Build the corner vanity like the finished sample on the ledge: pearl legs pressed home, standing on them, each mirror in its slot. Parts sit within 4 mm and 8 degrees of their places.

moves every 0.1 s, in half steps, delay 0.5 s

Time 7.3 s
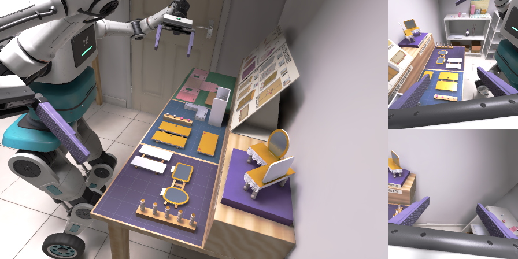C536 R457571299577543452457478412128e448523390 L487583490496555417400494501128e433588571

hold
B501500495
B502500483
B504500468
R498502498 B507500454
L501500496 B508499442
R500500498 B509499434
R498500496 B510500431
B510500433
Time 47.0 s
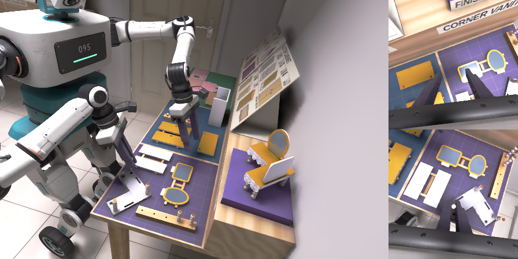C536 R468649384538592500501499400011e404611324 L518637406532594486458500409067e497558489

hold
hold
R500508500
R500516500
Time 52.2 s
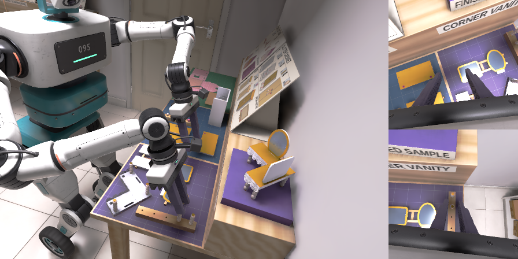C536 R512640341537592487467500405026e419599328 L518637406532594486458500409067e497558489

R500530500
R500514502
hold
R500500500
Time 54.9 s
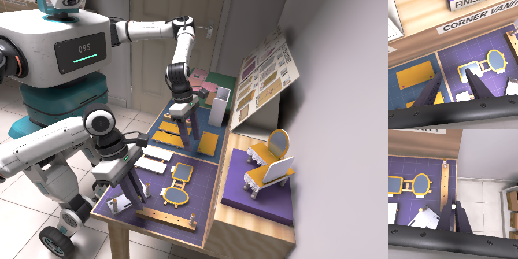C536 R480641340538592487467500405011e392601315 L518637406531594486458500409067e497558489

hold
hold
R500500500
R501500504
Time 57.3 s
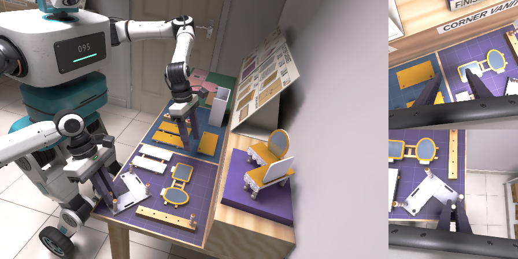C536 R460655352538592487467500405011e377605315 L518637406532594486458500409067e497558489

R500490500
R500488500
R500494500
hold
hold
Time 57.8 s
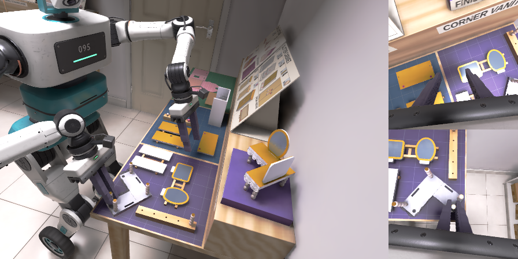C536 R460655352537592487467500405011e377605315 L518638406532594486458500409067e497558489

R500506500
R500512500500500500510
R500508500500500500507
R500502500
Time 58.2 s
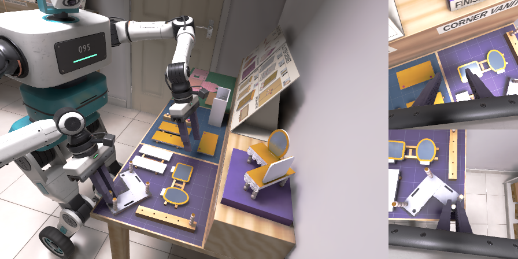C536 R460654352537592487467500405011e377605314 L518637406532594486458500409067e497558489

hold
hold
hold
hold
hold
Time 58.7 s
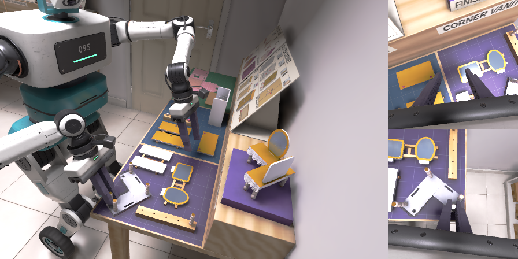C536 R460655352536592487467500405011e377605315 L518637406532594486458500409067e497558489

R500476500
R502452500
R514434496
R531430490
R558450483
R584476479500500500508
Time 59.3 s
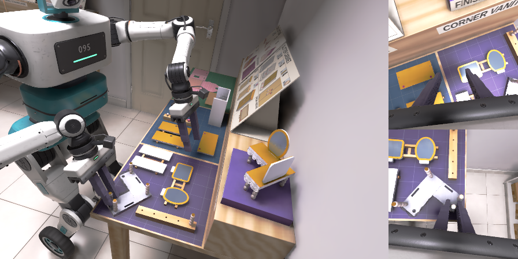C536 R460656352537592487467500405018e377605315 L518637406532594486458500409067e497558489

R596492480
R598498479
R598502479
R598504479
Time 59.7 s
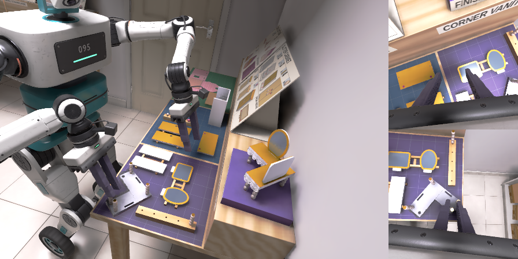C536 R463642351537592487467500405018e383602314 L518637406532594486458500409067e497558489

R598504481
R598502481
R594504480
R588504481
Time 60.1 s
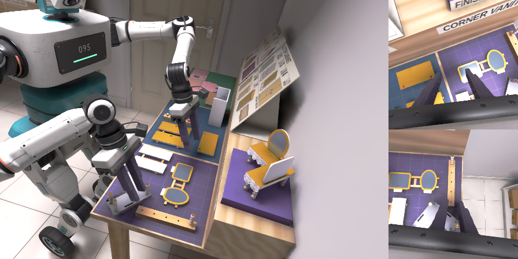C536 R483639347536593488467500405026e398603318 L518637406532594486458501409067e497558489

R573502485
R553502489
R529502492
hold
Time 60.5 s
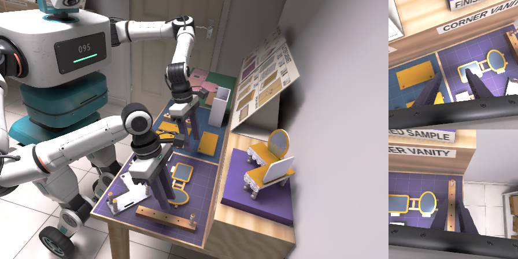C536 R504640343536593488467500405026e414601325 L518637406532594486458501409067e497558489

hold
hold
R500518500
R500536500
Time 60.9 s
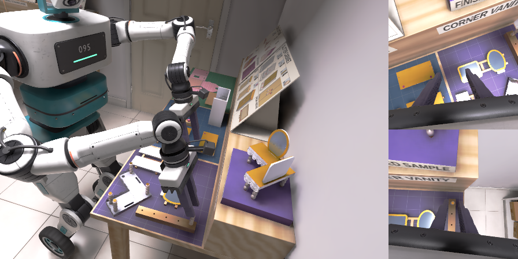C536 R520640340536593488467500405026e425597333 L518637406532594486458501409067e497558489

R500548500
R500546498
R500540500
R500528500
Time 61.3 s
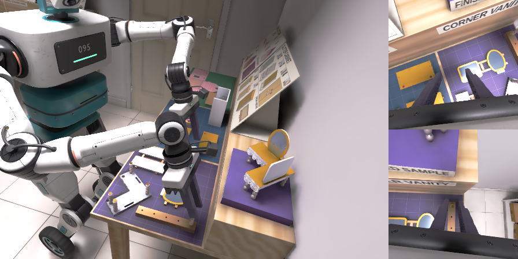C536 R521640339537592487467500405026e425597333 L518637406532594486458500409067e497558489

R498516500
R500504500
hold
R500500500500500500474
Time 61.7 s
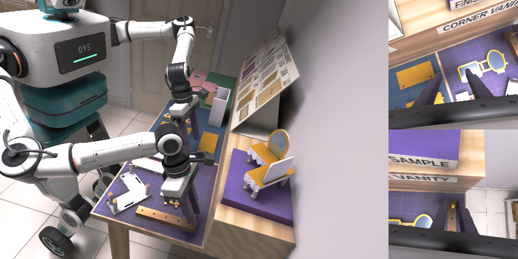C536 R521650339537592487467500406026e424601334 L518637406532594486458500409067e497558489

R500500500
hold
hold
hold
hold
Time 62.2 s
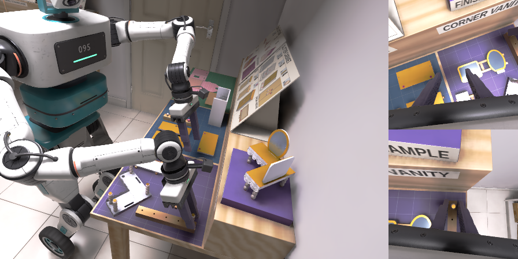C536 R521654339537592487467500405026e423603334 L518637406532594486458500409067e497558489

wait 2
R500474500
R498450500500498500500
R483438506500490500500
R465444512500482500500
R450462520500474500500
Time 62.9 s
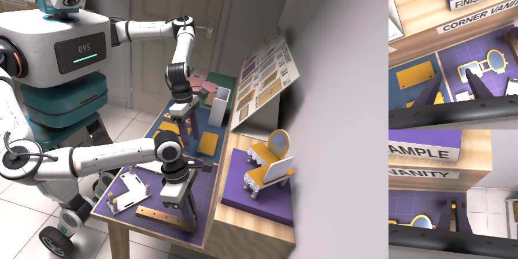C536 R521654339537592487467500405011e423603334 L518637406532594486458500409067e497558489

R439484528500468502500
R436498532502464502500
R434502535502464502500
R434504535500464502500
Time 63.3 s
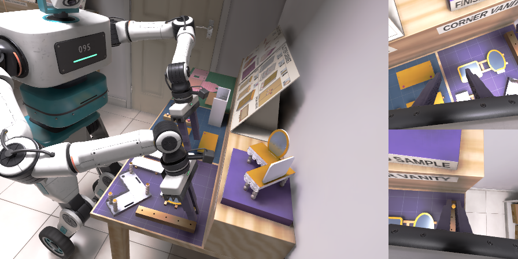C536 R521646339537592488469500405011e423599332 L518637406532594486458500409067e497558489

R436506534500464502500
R436508536500464502500
R436508536500464502500
R436508536502464502500
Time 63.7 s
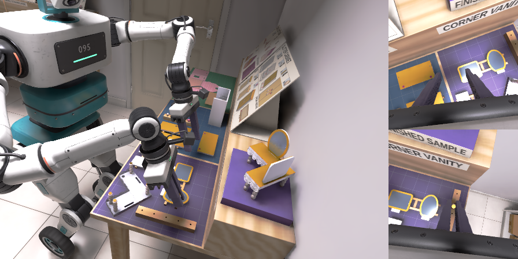C536 R507639345540592497493500400011e413600324 L518637406531594486458500409067e497558489

R436506538502464502500
R436508538500464502500
R436508538500464502500
R436508536500466502500
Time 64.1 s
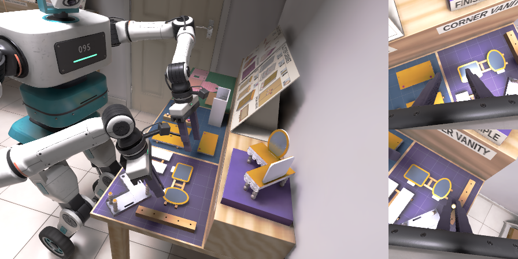C536 R493640353539592507520499402011e402601319 L518637406531594486458500409067e497558489

R436508536500466502500
R438508536502466502500
R444506533502468502500
R453506528500474500500
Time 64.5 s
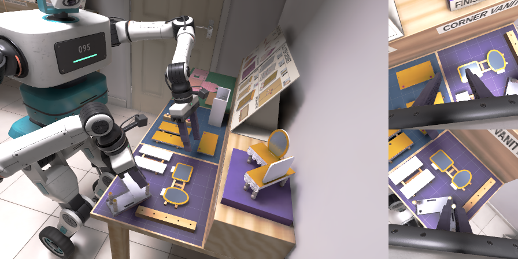C536 R479641361535592517546499411011e392601315 L518637406531594486458500409067e497558489

R464504521500480500500
R481502510
hold
R500502502500500502500
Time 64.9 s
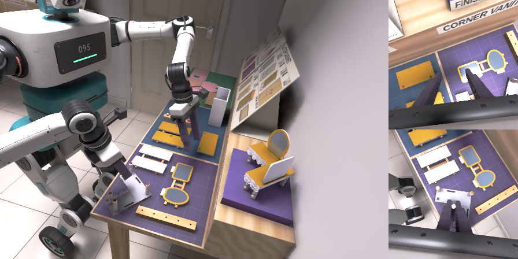C536 R465643369529592526567500426011e384600313 L518637406531594486458500409067e497558489

hold
R500500500
R502500502
R510506519
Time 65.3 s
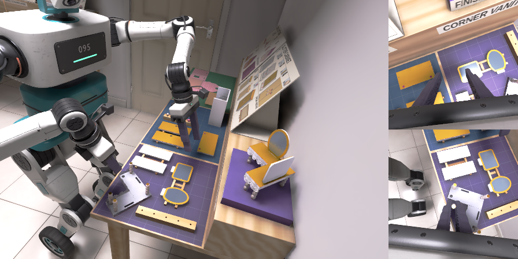C536 R457644374525592530578499437011e380600313 L518637406532594486458500409067e497558489

R521514536
R521524536
R515532526
R508532513
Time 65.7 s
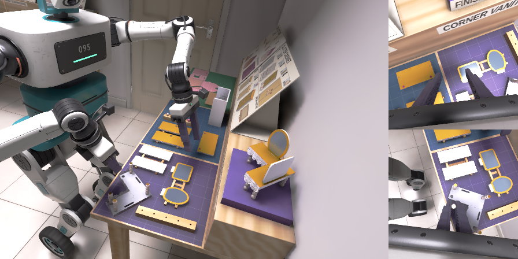C536 R457644374524592530578500437011e380600313 L518637406532594486458500409067e497558489

R503528506
R500524502
R500518500
hold
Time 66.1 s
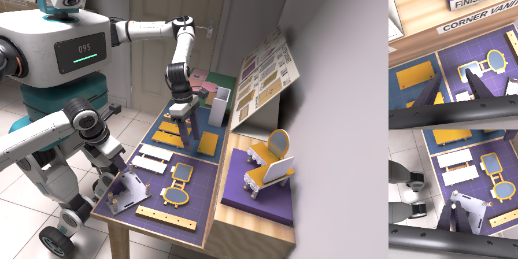C536 R460646379524592530578500437011e386604315 L518637406532594486458500409067e497558489

hold
R500500500
hold
R500502500
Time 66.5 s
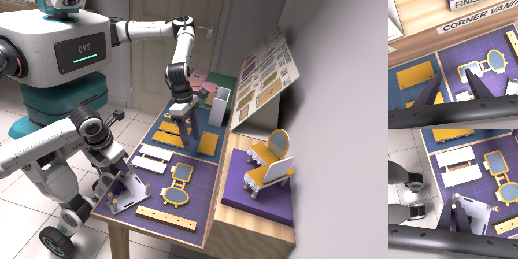C536 R462654382524592530578500437011e387607317 L518637406532594486458500409067e497558489

R500508500
R500516500
R500520500
R500528498
R500528500
R500526500
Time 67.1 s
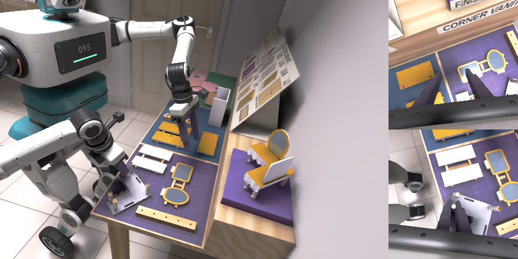C536 R461655381524592530578500437011e386607317 L518637406532594486458500409067e497558489

R500518500
R500508500
R500498500
R500490500
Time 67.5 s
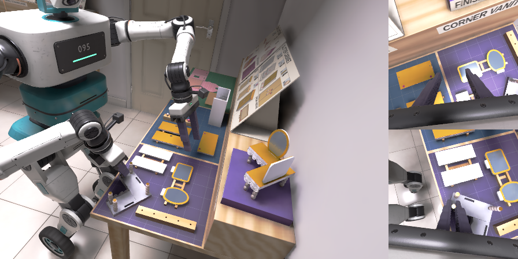C536 R461656381525592530578500437011e386607317 L518637406532594486458500409067e497558489

R500488500
hold
hold
hold
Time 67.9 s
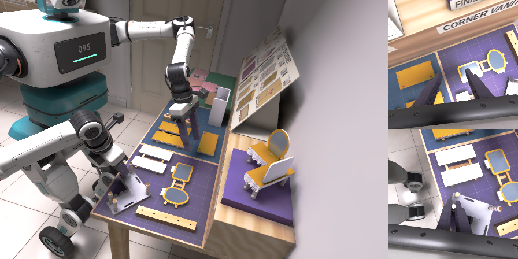C536 R461656382525592530578500437011e386607317 L518637406532594486458500409067e497558489

R500506500
R500512500500500500510
R500508500500500500507
R500502500
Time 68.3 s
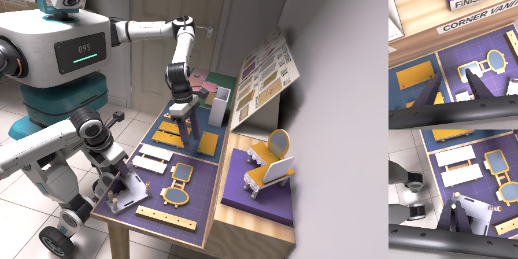C536 R461654381524592530578500437011e387607317 L518637406532594486458500409067e497558489

hold
hold
hold
hold
hold
